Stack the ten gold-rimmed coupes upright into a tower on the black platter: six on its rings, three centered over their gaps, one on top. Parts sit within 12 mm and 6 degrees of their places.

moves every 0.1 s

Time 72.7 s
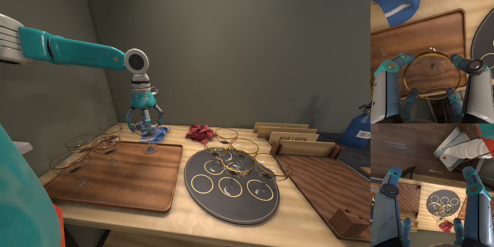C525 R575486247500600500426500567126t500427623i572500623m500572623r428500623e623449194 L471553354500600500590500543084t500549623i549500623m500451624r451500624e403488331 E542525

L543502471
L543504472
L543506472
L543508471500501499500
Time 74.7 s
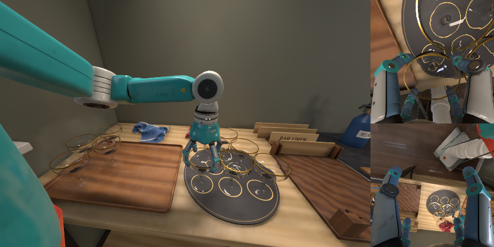C525 R575486247500600500426500567126t500427623i572500623m500572623r428500623e623449194 L519567325500600500591500541084t500549623i549500623m500451624r452500624e447515335 E542525

L499503499i490502500r509502500
Li489502500r509502500
Li489502500r509502500
Li489502499m501510499r509502499
Li489502499m501510499r509502499
L499501499t500497500i495501500m500505500r505501500
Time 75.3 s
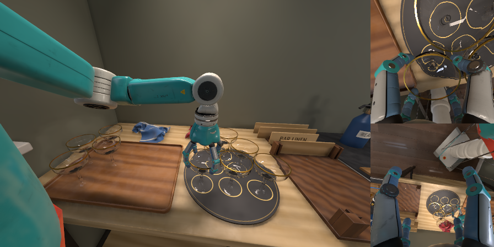C524 R575486247500600500426500567126t500427623i572500623m500572623r428500623e623449194 L519567325500600500591500541084t500549623i549500624m500452623r452500623e447515335 E542525

Lt500499500i500500501m500500501r500500501
Lt500502500i502500500m500498500r498500500
Lt500503500i502500500m500497500r497500500
Lt500504500i504500500m500496500r496500500
Lt500505500i505500500m500495500r495500500
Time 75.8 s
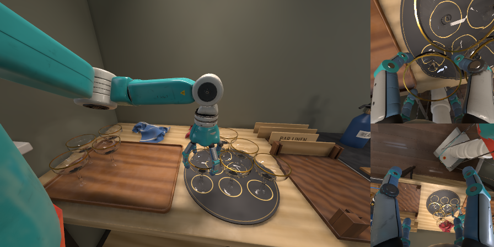C525 R575486247500600500426500567126t500427623i572500623m500572623r428500623e623449194 L519568325500600500591500541091t500552623i552500624m500448624r448500624e447515335 E542525

Lr496500500
hold
Lm500498500
hold
L500495500r499500500
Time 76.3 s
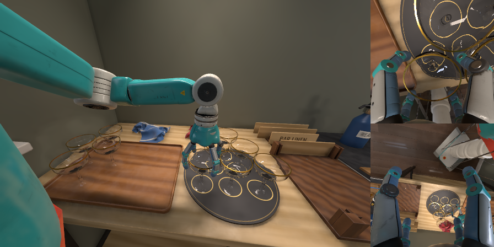C524 R575486247500600500426500567126t500427623i572500623m500572623r428500623e623449194 L519568325500600500591500541098t500556623i555500624m500444624r445500624e447515335 E542525

L500490500i501500499
L499482499
L497475499
L486472499500502500500
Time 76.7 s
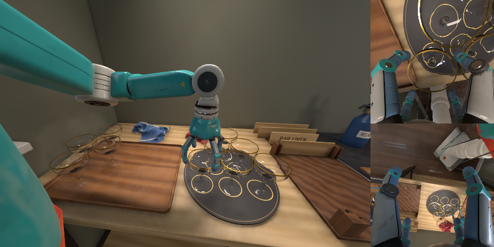C525 R575486247500600500426500567126t500427623i572500623m500572623r428500623e623449194 L519563325500600500591500541099t500556623i556500623m500444624r444500624e447513336 E542525

L468473499500505501500
L453480500500507500500
L445489500500508500500e446486497
L443495499500508501500
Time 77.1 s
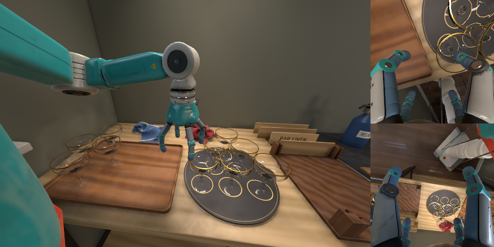C525 R575486247500600500426500567126t500427623i572500623m500572623r428500623e623449194 L501553325500600500595499533099t500556623i556500623m500444624r444500624e429506337 E542525

L444498499500508501500
L444499500500508500500
L443499500500508500500
L443499500500507501500
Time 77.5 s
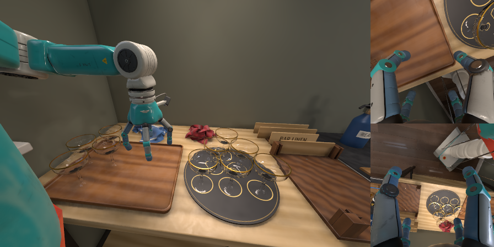C525 R575486247500600500426500567126t500427623i572500623m500572623r428500623e623449194 L476553325500600501598499521099t500556623i556500623m500444624r444500624e404493331 E542525

L443499499499507501500
L444499500499508500500
L444498500500508500500
L444499500500508500500
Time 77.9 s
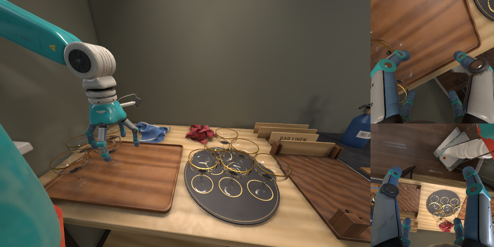C524 R575486247500600500426500567126t500427623i572500623m500572623r428500623e623449194 L455553325500600500599500511099t500556623i556500623m500444624r444500624e391459320 E542525

L445501500500507500500
L445503502500507500500
L445507502500507500500
L450511501500507500500
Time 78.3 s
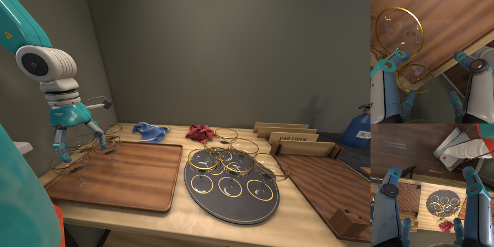C524 R575486247500600500426500567126t500427623i572500623m500572623r428500623e623449194 L430554325500600500600500500099t500556623i556500623m500444624r444500624e401435314 E542525

L460514501500506500500
L474512501500504500500
L488506500
hold
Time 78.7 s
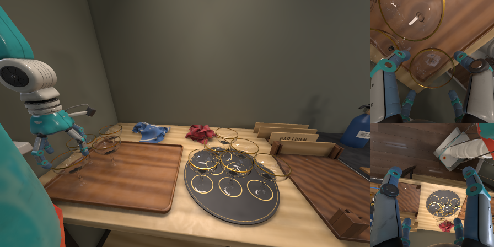C525 R575486247500600500426500567126t500427623i572500623m500572623r428500623e623449194 L416560326500600500600500492099t500556623i556500623m500444624r444500624e400436314 E542525

hold
hold
hold
hold
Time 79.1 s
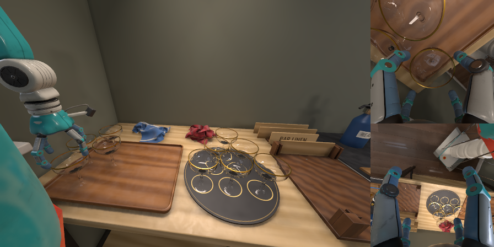C524 R575486247500600500426500567126t500427623i572500623m500572623r428500623e623449194 L415560326500600500600500492099t500556623i556500623m500444624r444500624e400436314 E542525

L501500500
hold
hold
hold
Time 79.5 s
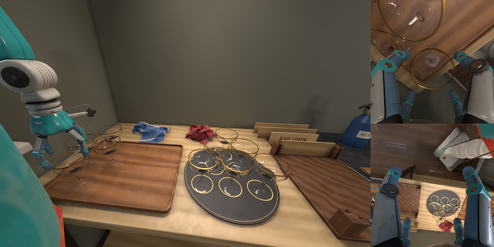C524 R575486247500600500426500567126t500427623i572500623m500572623r428500623e623449194 L416560326500600500600500492099t500556623i556500623m500444624r444500624e400436315 E542525

L498506500
L496514499501500500500
L497516499
L499513500
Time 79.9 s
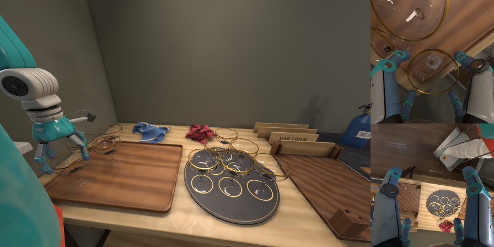C524 R575486247500600500426500567126t500427623i572500623m500572623r428500623e623449194 L415565325500600500600500492099t500556623i556500623m500444624r444500624e396442315 E542525

L500507500
hold
hold
hold
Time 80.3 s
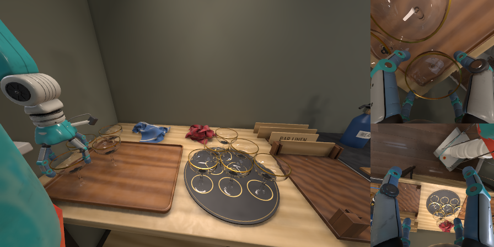C524 R575486247500600500426500567126t500427623i572500623m500572623r428500623e623449194 L415567326500600500600500492099t500556623i556500623m500444624r444500624e395444316 E542525

hold
hold
L499498499
hold
